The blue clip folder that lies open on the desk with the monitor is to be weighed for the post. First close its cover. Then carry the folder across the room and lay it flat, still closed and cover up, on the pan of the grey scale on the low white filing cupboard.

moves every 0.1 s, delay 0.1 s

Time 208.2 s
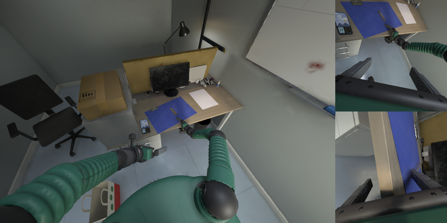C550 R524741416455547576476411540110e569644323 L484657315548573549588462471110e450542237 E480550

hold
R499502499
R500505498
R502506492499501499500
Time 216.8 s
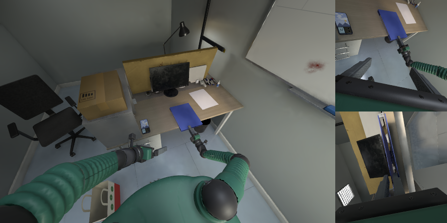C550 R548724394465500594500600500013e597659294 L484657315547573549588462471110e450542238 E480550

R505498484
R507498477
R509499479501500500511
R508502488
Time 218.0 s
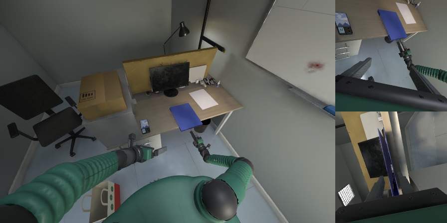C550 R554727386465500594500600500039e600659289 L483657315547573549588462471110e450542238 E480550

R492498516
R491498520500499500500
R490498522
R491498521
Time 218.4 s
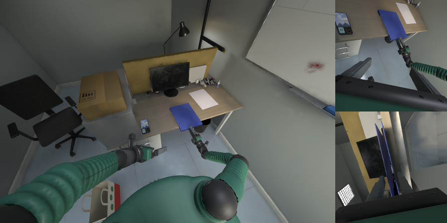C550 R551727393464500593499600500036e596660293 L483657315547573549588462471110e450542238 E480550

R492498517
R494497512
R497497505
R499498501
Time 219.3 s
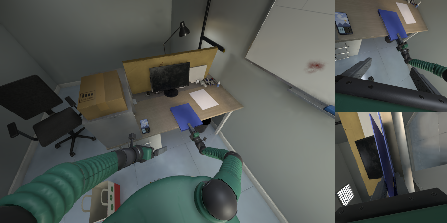C550 R548727400464499593499600501021e591662298 L484657315547573549588462471110e450542238 E480550

hold
hold
hold
R500488497
R501478495
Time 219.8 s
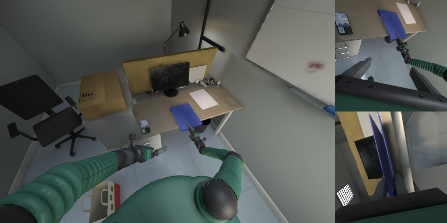C550 R548727400464500593500600500021e591662298 L484657315547573549588462471110e450542237 E480550

R501466491501499500500e522474496
R500457485501496500500
R496458476502491500500
R491463467502486500500
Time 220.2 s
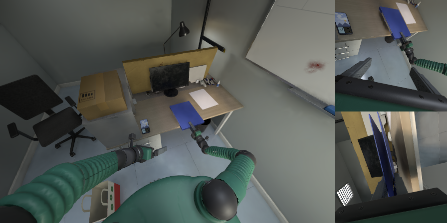C550 R548713396461502592500600498021e601651295 L484657315548573549588462471110e450542237 E480550

R488471463502483501500
R486477461502482501500
R485480461502481501500
R486481461501481500500
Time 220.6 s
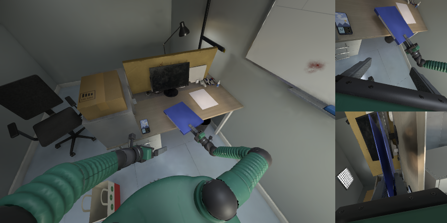C550 R543702380440501580500600500021e608636293 L483657315548573549588462471110e450542237 E480550

R486482460501481500500
R486482459501481501500
R487481459501481501500
R487481459501481501500
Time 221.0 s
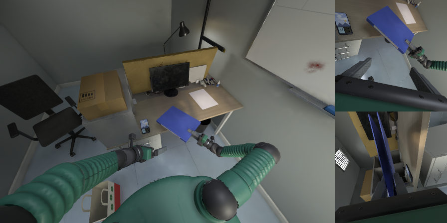C550 R538695364420501560501600500021e609624295 L483657315548573549588462471110e450542238 E480550

R487482459500481501500
R487482459500481501500
R488481459501481501500
R488481458501481501500
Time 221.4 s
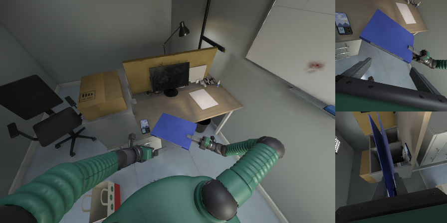C550 R533688347407501536501600500021e608614297 L483657315548573549588462471110e450542238 E480550

R489482458500482501500
R489482459500482501500
R491485466500485501500
R493489475500489501500
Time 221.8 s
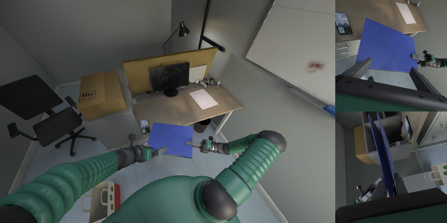C550 R529681330401501511501600500021e605606300 L483657315548573549588462471110e450542238 E480550

R497493486501493501500
hold
R499498498
hold
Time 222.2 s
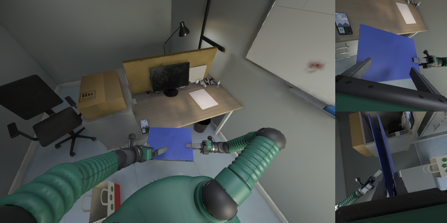C550 R528679325400501503501600500021e603603302 L483657315548573549588462471110e450542238 E480550

hold
R499498499500500502500
B499502502
B497508508
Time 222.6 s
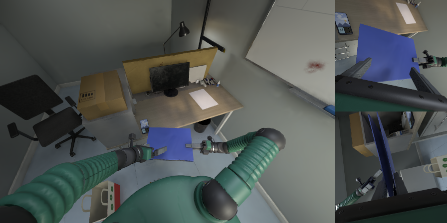C550 R528679325400500503500600500021e603604302 L483657315547573549588462471110e450542238 E480550

R499497498 B494516517
B491525527
B488533535
B485540543
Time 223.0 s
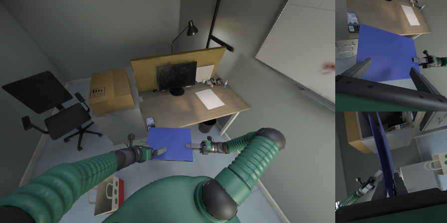C550 R526679325400500503500600500021e602603300 L481657314547574549588463471110e449542238 E480550

B481546550
B479551556
B477555561
B475558565
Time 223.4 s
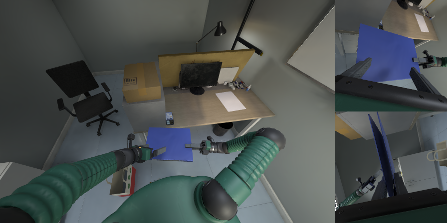C550 R527679325400500503500600500021e606603301 L482657315548573549588462471110e452542240 E480550

B474561567
B474562569
B474563569
B474562567
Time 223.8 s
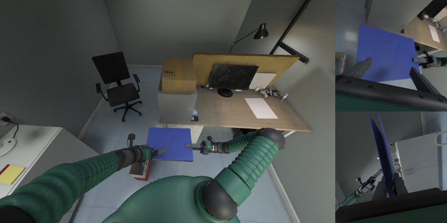C550 R528679325400500503500600500021e608603301 L483657315548573549588462471110e453542240 E480550

B475559565
B477555562
B479551557
B481546550
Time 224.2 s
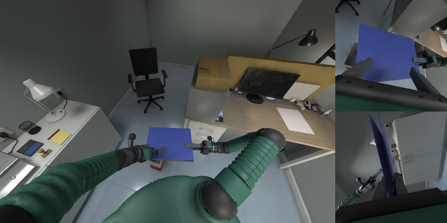C550 R529679326400501503501600500021e609604302 L484657316548573549588462471110e454542241 E480550

B484540543
B487533536
B490525528
B494517519
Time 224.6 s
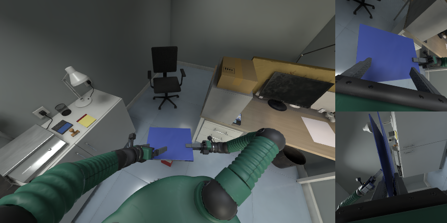C550 R529679326400501503501600500021e607604303 L485657316548573549588462471110e454542240 E480550

B497509509
B500504505
B504508509
B508516517
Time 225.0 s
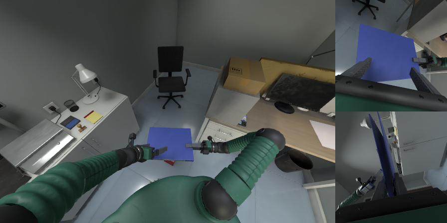C550 R529679326400500503500600500021e604604302 L484657316548573549588462471110e451542239 E480550

B512525526
B515533536
B517540544
B519546550
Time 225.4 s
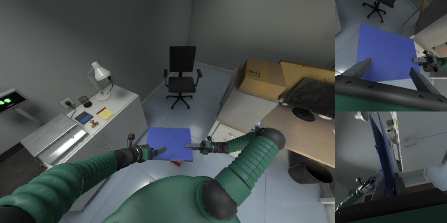C550 R526679325400500503500600500021e604603299 L481657315547574549588463471110e450542237 E480550

B522551556
B523555561
B524559565
B525562568
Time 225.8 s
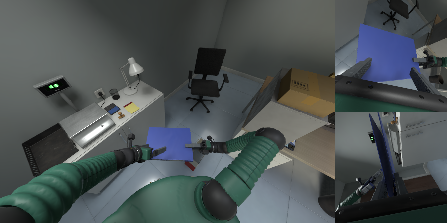C550 R527679325400500503500600500021e607603298 L482657315547573549588462471110e452542237 E480550

B526563569
B526563569
B525562568
B524559565
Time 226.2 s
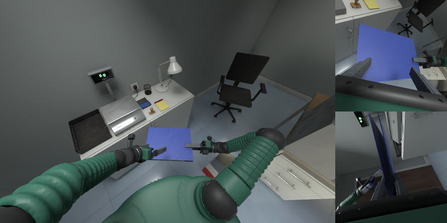C550 R528679325400501503501600500021e608603298 L483657315548573549588462471110e454542237 E480550

B523555561
B521551556
B519545550
B516538543
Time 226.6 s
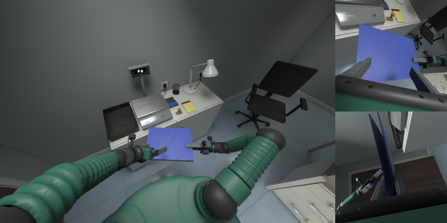C550 R529679325400501503501600500021e608604299 L484657315548573549588462471110e454542238 E480550

B513531535
B511524526
B508516517
B503508508
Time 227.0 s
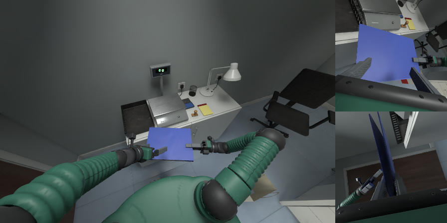C550 R529679326400501503501600500021e607604301 L485657315548573549588462471110e453542238 E480550

hold
hold
hold
hold
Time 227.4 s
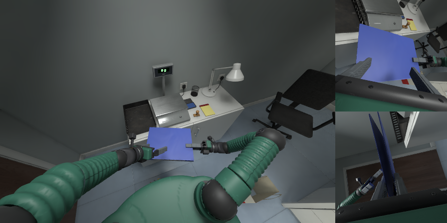C550 R529679326400500503500600500021e603604302 L484657316548573549588462471110e450542238 E480550

hold
hold
hold
hold
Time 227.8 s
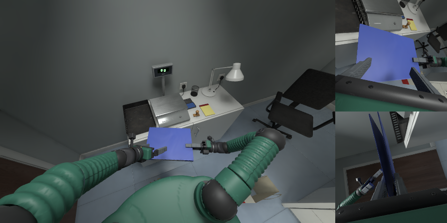C550 R528679325400500503500600500021e603604302 L484657315547573549588462471110e450542237 E480550

hold
R497498505500504501500
R494497513500508501500
R491495520500512501500
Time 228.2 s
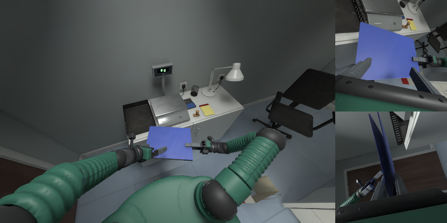C550 R527679327400500507500600500021e603604301 L483657315547573549588462471110e450542237 E480550

R490495526501515501500
R490495529501517501500
R489495529500517501500
R490495529500517501500
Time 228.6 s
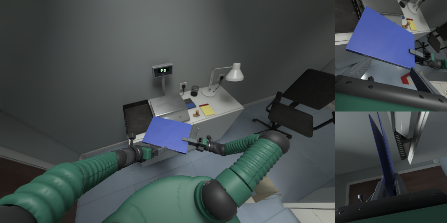C550 R523678339405500530501600500021e605604299 L483657315547573549588462471110e450542238 E480550

R490495529501517501500
R490495529501518501500
R490494528501518501500
R491494528501517501500
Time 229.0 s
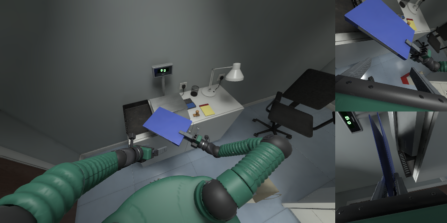C550 R519677352416501554501600500021e608607296 L484657315547573549588462471110e450542238 E480550

R491495528501516501500
R491495528501517502500e504527497
R491494528501517502500e500529502
R491494527501517501500e496527507
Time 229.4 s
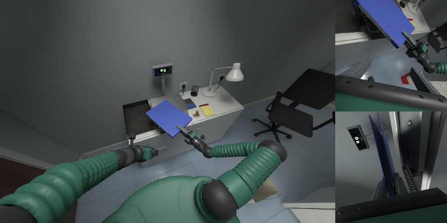C550 R515676365433500574500600500021e610616294 L484657315547573549588462471110e450542238 E480550

R491495527501517501500e490529513
R490495528501517501500e485528518
R490496530501517500500e480527522
R490499532501515500500e476527523
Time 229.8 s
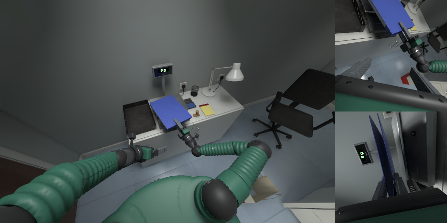C550 R512675378454501589499600499021e606628300 L484657315547573549588462471110e450542237 E480550

R489502533501513500500
R489505532502508501500
R489507528502503501500
R492506521
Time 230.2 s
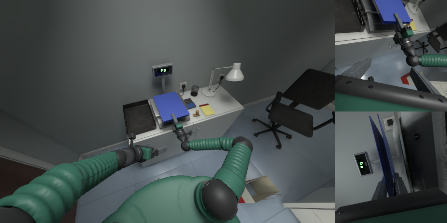C550 R508678392468500595499600499021e595638309 L484656315547573549588462471110e450542237 E480550

R494503515
R497500507
R499498501
hold
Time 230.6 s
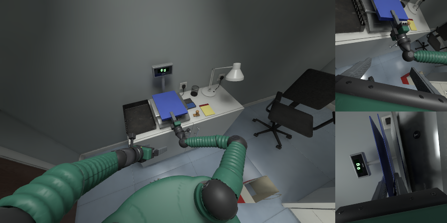C550 R506680398469500595499600499021e591640312 L484656315547573549588462471110e450542237 E480550

hold
hold
R499497499502500499500
hold
R499497498
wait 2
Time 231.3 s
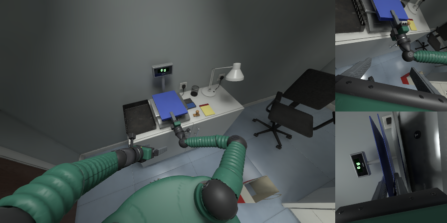C550 R505680397469500595500600500021e591640312 L484656315548573549588462471110e450542237 E480550

hold
R500498499
R500501499501501500500
R500503499
R500503499501501500500
R501503499
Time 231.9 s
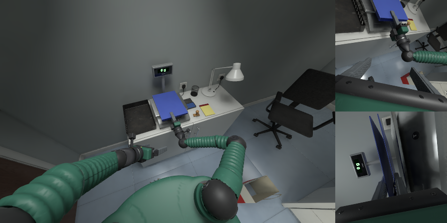C550 R506681398470500595500600500021e590641312 L484656315547573549588462471110e450542237 E480550

R501503498501501501500
R501503498
R500504499
R499504499
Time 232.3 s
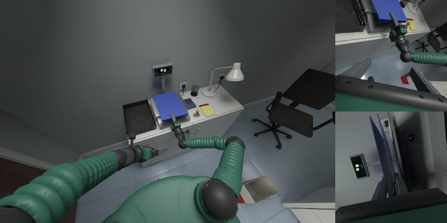C550 R506683398471500596499600500021e590643312 L484656315547573549588462471110e450542237 E480550

R499503499
R499503498
R500503498
R500503499
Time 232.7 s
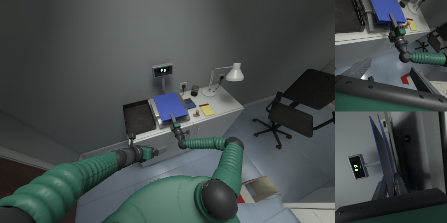C550 R506686398471500596500600500021e589644312 L484656315547573549588462471110e450542237 E480550

R500503499
R499503499
R499503498
R500504498
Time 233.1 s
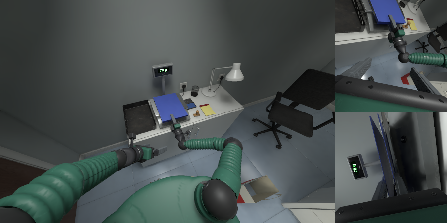C550 R506688398471499596499600501021e588646312 L484656315547573549588462471110e450542237 E480550

R499498499
R499497499
hold
hold
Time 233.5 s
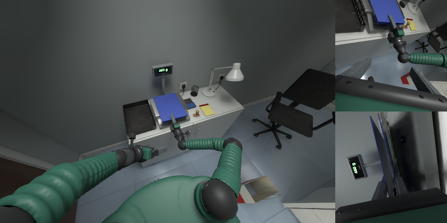C550 R506688398471500596499600500021e588646312 L484656315547573549588462471110e450542237 E480550

hold
hold
R500498499500500499517
hold
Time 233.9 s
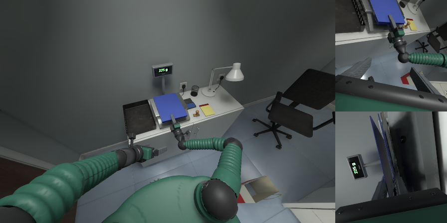C550 R506688398471499596499600500021e588646312 L484656315548573549588462471110e450542237 E480550

hold
hold
R500498495
R502498488
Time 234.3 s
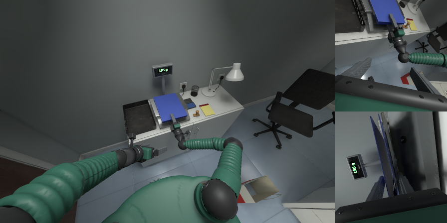C550 R506688398471500596500600500038e588646312 L484656315547573549588462471110e450542237 E480550

R505498480
R508498472
R509497466500500500504
R510495463498499499500
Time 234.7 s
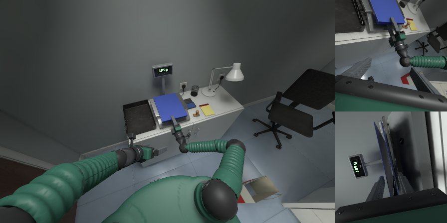C550 R508688390471500596500600500038e592646309 L484656315548573549588462471110e450542237 E480550

R509492463496496498512
R507489464493492497500
R506488467492491497506
R505489474494493497500
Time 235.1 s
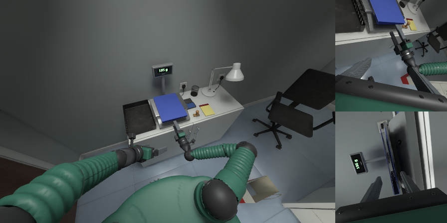C550 R513686375465507594503600494054e601638303 L484656315548573549588462471110e450542237 E480550

R503492483496495498500
R500495492498497499500
hold
hold
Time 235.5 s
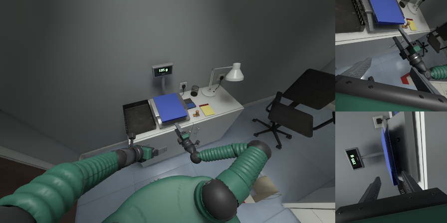C550 R514683368459515590507599487060e606628300 L484656316548573549588462471110e450542238 E480550

hold
hold
hold
hold
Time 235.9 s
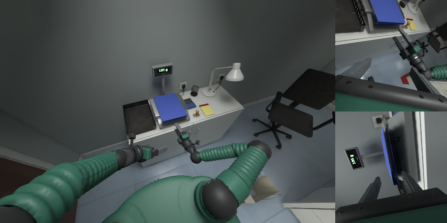C550 R514683368459515590507599487060e606628300 L484656315547573549588462471110e450542237 E480550

hold
hold
hold
hold
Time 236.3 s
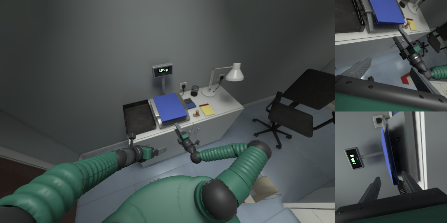C550 R514683368459515590507599487060e606628300 L484656315547573549588462471110e450542237 E480550

done
